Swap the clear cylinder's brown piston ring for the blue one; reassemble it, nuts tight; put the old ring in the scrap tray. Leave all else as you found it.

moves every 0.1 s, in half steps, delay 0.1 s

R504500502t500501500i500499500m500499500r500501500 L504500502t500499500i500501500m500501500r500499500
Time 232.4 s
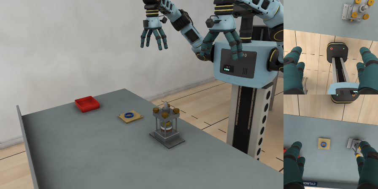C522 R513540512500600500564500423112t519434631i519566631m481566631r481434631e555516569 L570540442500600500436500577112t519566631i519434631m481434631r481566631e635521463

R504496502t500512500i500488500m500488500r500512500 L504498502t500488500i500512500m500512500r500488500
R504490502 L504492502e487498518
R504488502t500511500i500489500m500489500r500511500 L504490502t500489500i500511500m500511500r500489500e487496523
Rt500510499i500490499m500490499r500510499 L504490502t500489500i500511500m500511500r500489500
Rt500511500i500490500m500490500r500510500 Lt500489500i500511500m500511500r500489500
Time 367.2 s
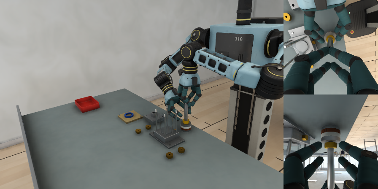C522 R542615470536557426590500544033t518475631i519524631m481524631r481476632e538586585 L546595461498600501595501530000t518502629i519491631m481494631r481506631e603559412

R502498496504508502500 L501496498t500502500i500506497m500502498r500498498e495476497
R505494498505516503500r500491500 L502488496t500510501i500496499m500493499r500507499e495472496
R510490498507520503500 L511486487t500516501i500490500m500488500r500513500e508466484
R512490499507522503500 L522486473t500514501i500489501m500488501r500513501e519460474
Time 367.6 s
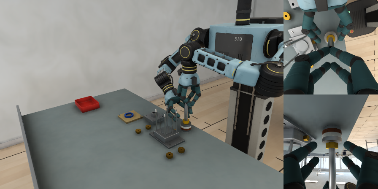C522 R541615469533559426591500540054t518465631i519534631m481534631r481466631e538586585 L546594460500600500595500531000t518506630i519492631m481493630r481507630e603556412

R512492499505516503500 L538490447i500491501r500509501e546462455
L549494426
L556498411i500498500
L558500410
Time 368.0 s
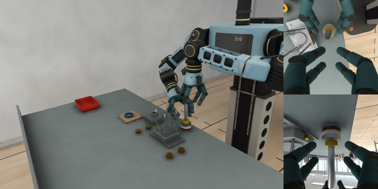C522 R543614469525561425595500531056t518464631i519536631m481536631r481464631e538586586 L550592453500600500595501531022t518519631i519481631m481481631r481519631e609550405

L550500424
L538498445
L524500469
L511500485
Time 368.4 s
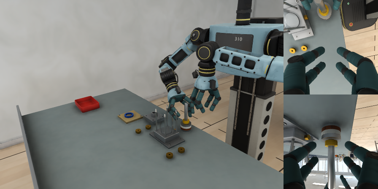C522 R543614469524562425595500531056t518464631i519536631m481536631r481464631e538586586 L559592440499600500595501531023t518520631i519481631m481481631r481519631e622549398

hold
hold
hold
hold
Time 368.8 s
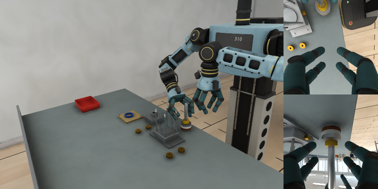C522 R543614469524562425595500531056t518464631i519536631m481536631r481464631e538586586 L560592438500600500595500531023t518520631i519481631m481481631r481519631e624549398

hold
hold
R503498504
R505498504
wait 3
R503506493
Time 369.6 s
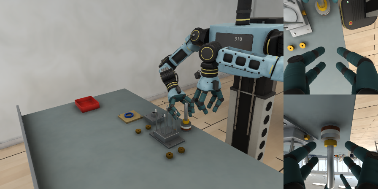C522 R543614469524562425595500531056t518464631i519536631m481536631r481464631e538586586 L560592438500600500595500531023t518520631i519481631m481481631r481519631e623549398

R507514486
R509520476
R510524474
R509522476
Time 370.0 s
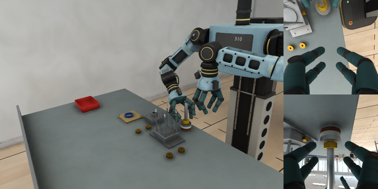C522 R544616467524562425595500531056t518464631i519536631m481536631r481464631e538587584 L560592438500600500595500531023t518520631i519481631m481481631r481519631e623549398

R510518480
R506512487
hold
hold
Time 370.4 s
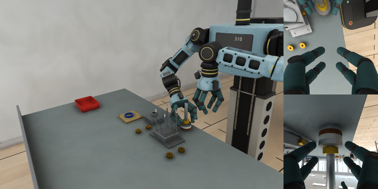C522 R545619463525562425595500531056t518464631i519536631m481536631r481464631e539590581 L560592438500600500595500531023t518520631i519481631m481481631r481519631e623549398

Rt500506500i500494500m500494500r500506500
Rt500503500i500498500m500498500r500502500
Rt500511498i500483497m500484497r500517497
Rt500504500i500496500m500496500r500504500
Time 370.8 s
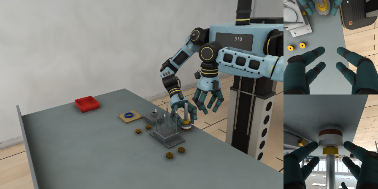C522 R545619463524562425595500531050t518467631i519533631m481533631r481467631e539590581 L560592438500600500595500531023t518520631i519481631m481481631r481519631e623549398

Rt500505500i500496500m500496500r500505500
Rt500501500m500499501
Rt500516496i500474492m500477493r500524492
Rt500529489i500455478m500458479r500542478
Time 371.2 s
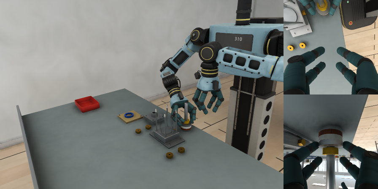C522 R545619463524562425595500531045t518470631i519531631m481526630r481474631e539590581 L560592438500600500595500531023t518520631i519481631m481481631r481519631e623549398

R502498501t500537482i500447466m500453467r500548466
R502490501t500533486i500452473m500473482r500527482
R502482501t500531488i500454476m500480488r500520488
Rt501528490i500458480m500484491r500516491
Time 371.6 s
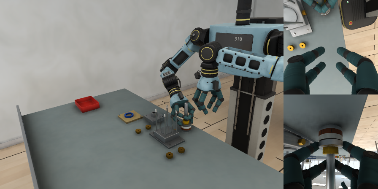C522 R545619463524562425595500531040t518472630i519528631m481505623r481496623e539590581 L560592438500600500595500531023t518520631i519481631m481481631r481519631e623549398

R501490503t501522494i500465486m500490496r500510496
Rt500519495i500469489m500493498r500506498
Ri500469490m500494498r500506498
Rt500519495i500470490
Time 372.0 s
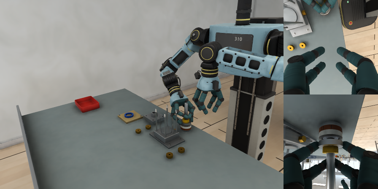C522 R545617463524562425595500531041t519472630i519529631m481506625r481495625e539590581 L560592438500600500595500531023t518520631i519481631m481481631r481519631e623549398

R502498501t500518496i500471491m500495498r500505498
Rt500517496i500472491m500496498r500504498
Ri500474492m500497499r500503499
R502496501t500516497i500475493m500498499r500502499
Rt500515497i500476493m500499500r500501500
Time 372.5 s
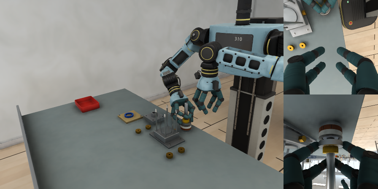C522 R545617463524562425595500531041t518471630i519529631m481507626r481494626e539590581 L560592438500600500595500531023t518520631i519481631m481481631r481519631e623549398

Rt500514497i500477494r500500499
Rt500513497i500479494m500501500r500499500
Rt500512498i500480495m500502501r500498501
Ri500481495m500503501r500498501
Ri500480495m500502501
R502498501t500506499i500490498m500500499r500499500
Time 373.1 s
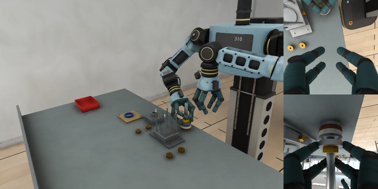C522 R545617463524562425595500531042t518471631i519529631m481510627r481492627e539589581 L560592438500600500595500531023t518520631i519481631m481481631r481519631e623549398

R502494501t500500499i500501500r500501500
R502488501500502500500t500499500m500499500r500500499
R502480501
R502466501t500501500
R502450501
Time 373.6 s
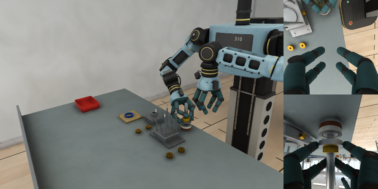C522 R545615463524562425595500530046t518469631i519531631m481509627r481492626e539589581 L560592438500600500595500531023t518520631i519481631m481481631r481519631e623549398

R502430501
R502414501i500498500
R502406501
R502408501
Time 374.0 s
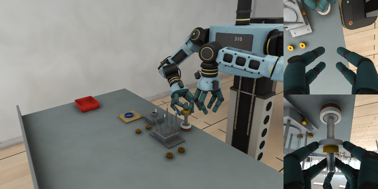C522 R545603463524562425595500530046t518470631i519531631m481509627r481492626e536587579 L560592438500600500595500531023t518520631i519481631m481481631r481519631e623549398

R499416502t500502500
R496426505
R480446519i500497499
R455468538t500502499
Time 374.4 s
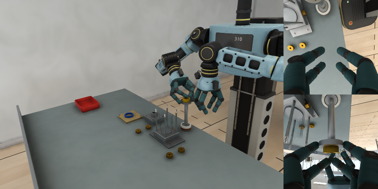C522 R544590464524562425595500530045t518470631i519531631m481509627r481492626e532584576 L560592438500600500595500531023t518520631i519481631m481481631r481519631e623549398

R430492558
R413514571
R406532577
R406546577t500502500i500496500
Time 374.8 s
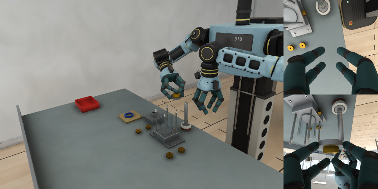C522 R532589473524562425595500530045t518470630i519531631m481509627r481492626e531579584 L560592438500600500595500531023t518520631i519481631m481481631r481519631e623549398

R406554575500500500500
R409560574
R419566568
R435572553
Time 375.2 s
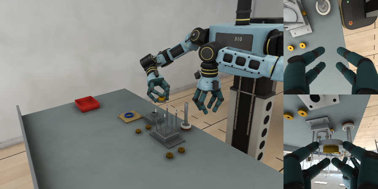C522 R517598485524561425595500531045t518470631i519531631m481509627r481492626e534576594 L560592438500600500595500531023t518520631i519481631m481481631r481519631e623549398

R459570536
R480564519
R494546508t500503500i500496499
R501526503
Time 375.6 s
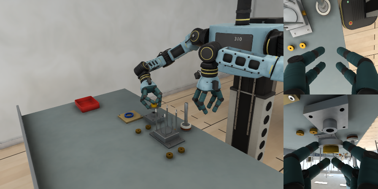C522 R510609491524561425595500531045t518470631i519531631m481509627r481492626e537576597 L560592438500600500595500531023t518520631i519481631m481481631r481519631e623549398

Ri500495499
hold
hold
hold
R502506496
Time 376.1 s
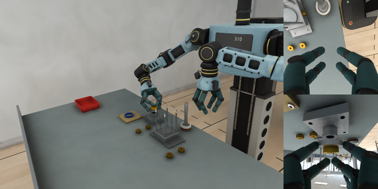C522 R510612491524561425595500530044t518470631i519530631m481509627r481492626e538577597 L560592438500600500595500531023t518520631i519481631m481481631r481519631e623549398

R502514492
R502518492
R503518495t500497500i500501500m500508501r500493502
Rt500490500i500508500m500523503r500477504
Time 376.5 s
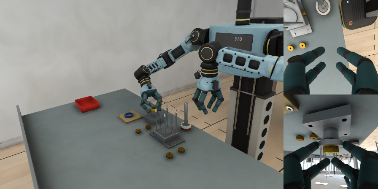C522 R509614490524561425595500530044t518470631i519530631m481509627r481492626e538578596 L560592438500600500595500531023t518520631i519481631m481481631r481519631e623549398

Rt500488499i500510500m500525503r500475504
Rt500492500m500520503r500479503
R502500501t501500500i500502500m500512501r500488502
Rt500503500i500499500r500493501
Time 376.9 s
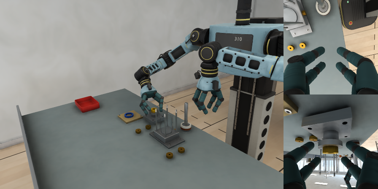C522 R510615489524561425595500530064t518459631i519539631m481532631r481468630e538579595 L560592438500600500595500531023t518520631i519481631m481481631r481519631e623549398

Rt500503500
hold
hold
R504482502t500503500i500496500m500496500r500504500
R509464500t500506499i500491499m500491499r500510499
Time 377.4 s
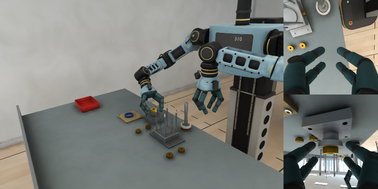C522 R509615489524562425595500530059t518463631i519538631m481536631r481464631e538579595 L560592438500600500595500531023t518520631i519481631m481481631r481519631e623549398

R536456490t500501500i500499500m500500501r500500501
R567458481500498500500r500497500
R598466472m500505501
R618476466m500503500r500497500
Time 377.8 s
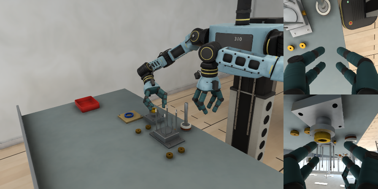C522 R516609488524562425595500530054t518465631i519535631m481534631r481466631e537577597 L560592438500600500595500531023t518520631i519481631m481481631r481519631e623549398

R625488458r500499500
R622500450
R599522437
R572540428
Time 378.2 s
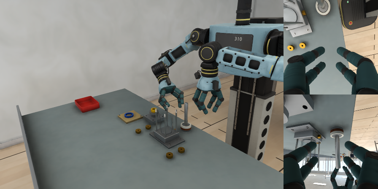C522 R535607481524562425595500531056t518464631i519536631m481536631r481464631e539578597 L560592438500600500595500531023t518520631i519481631m481481631r481519631e623549398

R545546433
R527540449
R515526469
hold
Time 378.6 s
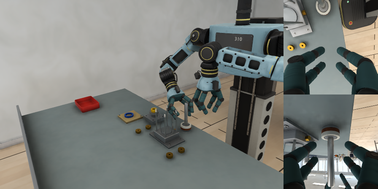C522 R543614470525562425595499531056t518464631i519536631m481536631r481464631e540587588 L560592438500600500595500531023t518520631i519481631m481481631r481519631e623549398

hold
R502500501
hold
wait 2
R503506493
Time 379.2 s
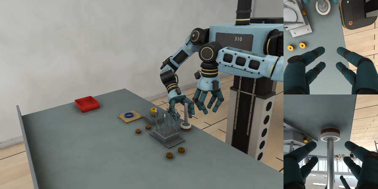C522 R543615469525562425595500531056t518464631i519536631m481536631r481464631e541588586 L560592438500600500595500531023t518520631i519481631m481481631r481519631e623549398

R507512486
R509520477
R508524473
R509524476499502502500
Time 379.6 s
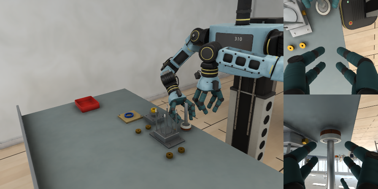C522 R544618467525562425595500531056t518464631i519536631m481536631r481464631e541590584 L560592438500600500595500531023t518520631i519481631m481481631r481519631e623549398

R507520481
R505512489
R504506495500500500500
R503500499
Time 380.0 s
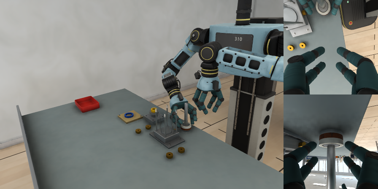C522 R545621464524561425595500530056t518464631i519536631m481536631r481464631e542592581 L560592438500600500595500531023t518520631i519481631m481481631r481519631e623549398

Rt500505500i500495500m500495500r500505500
hold
Rt500505500i500495500m500495500r500505500
Rt500504500i500495500m500495500r500505500
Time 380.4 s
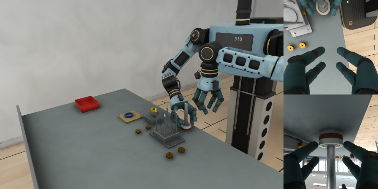C522 R545621463524561425595500531048t518468631i519532631m481533631r481467631e542592580 L560592438500600500595500531023t518520631i519481631m481481631r481519631e623549398

Rt500509498i500485497m500485497r500515497
Rt500521494i500468489m500469489r500531489
R502498501t500527490i500460482m500462482r500538482
R502488501t500521494i500468488m500479491r500521491
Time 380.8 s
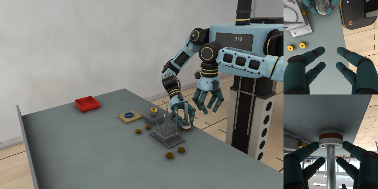C522 R545621463524561425595500531042t518471630i519529631m481513627r481487627e542592580 L560592438500600500595500531023t518520631i519481631m481481631r481519631e623549398

R502476501t500513497i500477493m500503502r500497502
R502454501t500509498i500484496m500511505r500489505
R502436501t500506500i500488498m500514506r500486506
R502416501t500504500i500492499m500514505r500486505
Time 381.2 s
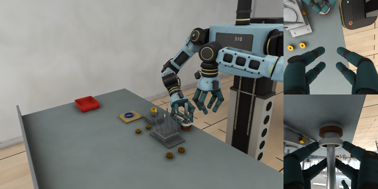C522 R545616463524562425595500530043t518471630i519530631m481511626r481489626e541592580 L560592438500600500595500531023t518520631i519481631m481481631r481519631e623549398

R502404501t500503500i500494499m500511503r500488503
R502396501t500502500i500496500m500509502r500491502
R504396502i500497499m500507501r500493501
R504404502t500501500i500498500m500505501r500495501
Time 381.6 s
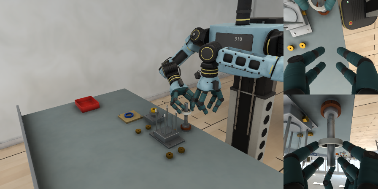C522 R545601463524562425595500530045t518470631i519530631m481524630r481476630e537589578 L560592438500600500595500531023t518520631i519481631m481481631r481519631e623549398

R500420504t500502499i500497499m500503500
R481440516t500505499i500493498m500497499r500503499
R463462531t500508498i500487497m500491498r500509498
R435482553t500511498i500483496m500487497r500513497
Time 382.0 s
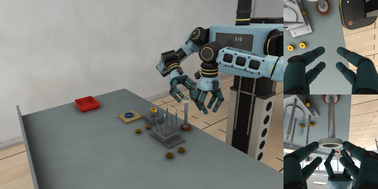C522 R543588465524562425595500530044t518470631i519530631m481526630r481474630e533586576 L560592438500600500595500531023t518520631i519481631m481481631r481519631e623549398

R413502569i500484497m500490498r500510498
R400520579i500485497m500495499r500505499
R398536580t500508499i500489498m500502501r500498501
R398544580t500506500i500491499m500506502r500494502e520482556
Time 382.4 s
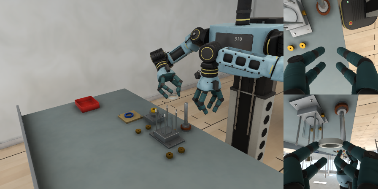C522 R529589475524561425595500531043t518471630i519530631m481515628r481485628e533581585 L560592438500600500595500531023t518520631i519481631m481481631r481519631e623549398

R401550577t500505500i500493499m500507502r500493502
R417560567t500504499i500494499m500507501r500493501
R436568551t500503500i500494500m500505501r500495501
R463566531i500495500m500504501r500496501
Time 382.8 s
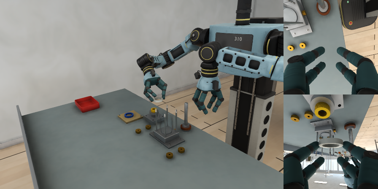C522 R513598487525561425595500531044t518471631i519531631m481522630r481478630e536578594 L560592438500600500595500531023t518520631i519481631m481481631r481519631e623549398

R483558516t500503500m500503501r500497501
R496538505i500496499m500503500r500497500
Rt500503499
Rt500502499
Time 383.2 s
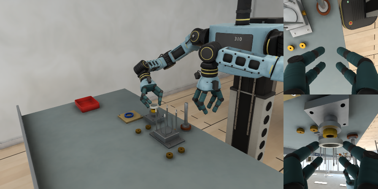C522 R509607490524561425595500531045t518470631i519531631m481526631r481474631e538580595 L560592438500600500595500531023t518520631i519481631m481481631r481519631e623549398

Rm500501500r500499500
Rt500504500i500493499m500498500r500502500
Rt500508499i500488498m500492499r500508499
R502502501t500511498i500483496m500488497r500512497
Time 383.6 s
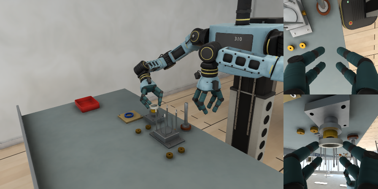C522 R509607490524561425595500531044t518470631i519531631m481526631r481474631e538580595 L560592438500600500595500531023t518520631i519481631m481481631r481519631e623549398

R502510501t500509498i500486497m500492498r500508498
R501516498t500507498i500489498m500499499r500501499
R501520498t500505499i500492499m500504501r500496501
R503520499t500504499i500493499m500506501r500494501
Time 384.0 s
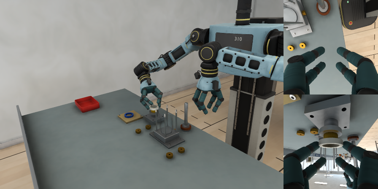C522 R509609490524561425595500531043t518471631i519530631m481518629r481482629e538580595 L560592438500600500595500531023t518520631i519481631m481481631r481519631e623549398

R502520501t500503500i500494500m500506502r500494502
R502516501t500502500i500497500m500501501r500499501
Rt500501500i500499500m500497499r500503499
Rt500498500i500502500m500498499r500502499
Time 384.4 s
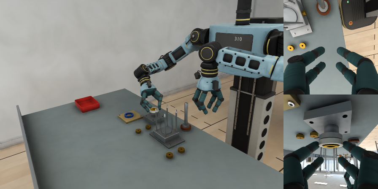C522 R509612490524561425595500531045t518470631i519531632m481523630r481477630e539581594 L560592438500600500595500531023t518520631i519481631m481481631r481519631e623549398

Rt500496500i500504500m500501499r500499499
Rt500491500i500508500m500512501r500488501
Ri500507499m500514501r500486501
Rt500496500i500503500
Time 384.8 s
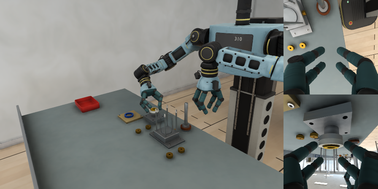C522 R509612490524561425595500531055t518464631i519536632m481526630r481474630e539581594 L560592438500600500595500531023t518520631i519481631m481481631r481519631e623549398

Rm500508501r500492501
Rt500501500i500499500
hold
hold
R507484499t500502500i500496500m500496500r500504500
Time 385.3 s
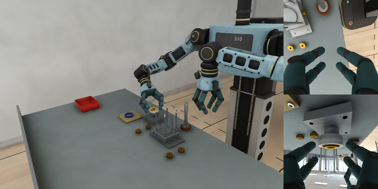C522 R509612490524561425595500531059t518462631i519538631m481536631r481464631e539581594 L560592438500600500595500531023t518520631i519481631m481481631r481519631e623549398

R517470497t500506499i500491499m500491499r500510499
R547466489t500501500i500499500m500501500r500501500
R581474479m500503500r500497500 L501500503
R608480470 L496500513
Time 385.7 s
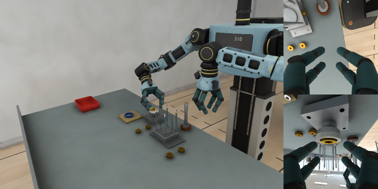C522 R512609489524562425595500530050t518466631i519532631m481531631r481469631e539580595 L560592438500600500595500531023t518520631i519481631m481481631r481519631e623549398

R621486465r500497500 L485500531
R621498456m500501500e516526490 L468500553
R612514447 L455500576
R588538436 L447500588
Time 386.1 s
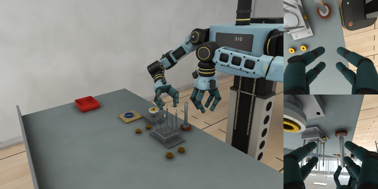C522 R530607483524562425595500530055t518464631i519536631m481536631r481464631e541581597 L557592442500600500595500531023t518520631i519481631m481481631r481519631e619549399

R561556432 L446502589
R537556440 L455502576
R524546454 L466500557
R513526473 L481498535
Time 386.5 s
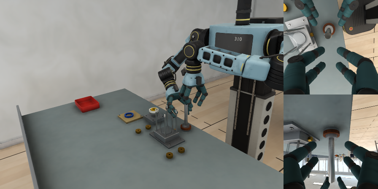C522 R541614473524561425595500531056t518464631i519536631m481536631r481464631e544590589 L548593456501600500595499531023t518520631i519480631m481481631r481519631e606550408

hold
R504504495
R503502499
hold
